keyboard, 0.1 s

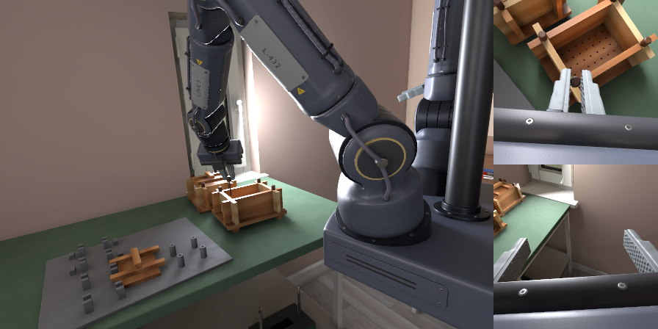R 545 31 957, -75 36 56, 57 -8 82, 110. L -69 208 746, 11 81 58, 98 0 -18, 11. Base. Camera 376, -2 24 97, 100 8 0

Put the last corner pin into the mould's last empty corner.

L> x11
